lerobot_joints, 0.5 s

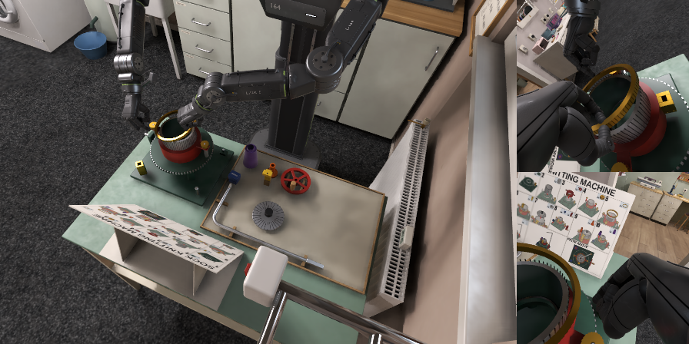R joints 65 67 -97 85 98 -17 17, 546 -335 198, 0 42 -91, 100 -2 0, 0, tips 18 37 67, 15 41 104, 5 36 62, -8 34 56, -19 33 50. L joints 69 -4 -93 65 70 -44 7, 496 -194 220, -5 1 -100, -42 91 3, 0, tips 14 -32 90, 16 -46 92, 5 -38 53, -9 -36 47, -19 -35 43. Torso joints 842. Base. Camera 1046 237 981, -52 -18 -83, -38 92 4
{"right_j1.pos": 65.0, "right_j2.pos": 66.7, "right_j3.pos": -97.0, "right_j4.pos": 85.3, "right_j5.pos": 98.1, "right_j6.pos": -16.7, "right_j7.pos": 16.8, "right_grip.pos": 0, "right_thumb_x.pos": 17.6, "right_thumb_y.pos": 37.1, "right_thumb_z.pos": 67.4, "right_index_x.pos": 14.5, "right_index_y.pos": 40.6, "right_index_z.pos": 104.4, "right_middle_x.pos": 5.2, "right_middle_y.pos": 36.2, "right_middle_z.pos": 62.1, "right_ring_x.pos": -8.2, "right_ring_y.pos": 33.8, "right_ring_z.pos": 55.8, "right_little_x.pos": -18.6, "right_little_y.pos": 32.6, "right_little_z.pos": 50.3, "left_j1.pos": 69.0, "left_j2.pos": -3.9, "left_j3.pos": -93.4, "left_j4.pos": 64.6, "left_j5.pos": 69.8, "left_j6.pos": -44.0, "left_j7.pos": 7.2, "left_grip.pos": 0, "left_thumb_x.pos": 13.7, "left_thumb_y.pos": -31.8, "left_thumb_z.pos": 90.1, "left_index_x.pos": 15.7, "left_index_y.pos": -46.0, "left_index_z.pos": 92.3, "left_middle_x.pos": 5.4, "left_middle_y.pos": -37.7, "left_middle_z.pos": 53.0, "left_ring_x.pos": -8.7, "left_ring_y.pos": -36.2, "left_ring_z.pos": 46.8, "left_little_x.pos": -18.5, "left_little_y.pos": -35.4, "left_little_z.pos": 42.9, "t1.pos": 842.3, "forward.pos": 0.0, "left.pos": 0.0, "turn_left.pos": 0.0}

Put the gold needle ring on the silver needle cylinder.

{"right_j1.pos": 65.0, "right_j2.pos": 66.4, "right_j3.pos": -97.9, "right_j4.pos": 85.8, "right_j5.pos": 95.7, "right_j6.pos": -15.7, "right_j7.pos": 19.3, "right_grip.pos": 0, "right_thumb_x.pos": 17.5, "right_thumb_y.pos": 37.0, "right_thumb_z.pos": 67.3, "right_index_x.pos": 14.5, "right_index_y.pos": 40.7, "right_index_z.pos": 104.4, "right_middle_x.pos": 5.2, "right_middle_y.pos": 36.2, "right_middle_z.pos": 62.0, "right_ring_x.pos": -8.2, "right_ring_y.pos": 33.9, "right_ring_z.pos": 55.7, "right_little_x.pos": -19.1, "right_little_y.pos": 32.5, "right_little_z.pos": 49.7, "left_j1.pos": 68.1, "left_j2.pos": -3.1, "left_j3.pos": -93.8, "left_j4.pos": 65.2, "left_j5.pos": 68.9, "left_j6.pos": -43.2, "left_j7.pos": 7.3, "left_grip.pos": 0, "left_thumb_x.pos": 19.4, "left_thumb_y.pos": -50.1, "left_thumb_z.pos": 78.9, "left_index_x.pos": 20.4, "left_index_y.pos": -27.2, "left_index_z.pos": 75.5, "left_middle_x.pos": 5.4, "left_middle_y.pos": -37.7, "left_middle_z.pos": 53.0, "left_ring_x.pos": -8.9, "left_ring_y.pos": -35.5, "left_ring_z.pos": 47.4, "left_little_x.pos": -18.2, "left_little_y.pos": -35.5, "left_little_z.pos": 43.0, "t1.pos": 842.3, "forward.pos": 0.0, "left.pos": -0.1, "turn_left.pos": 0.0}
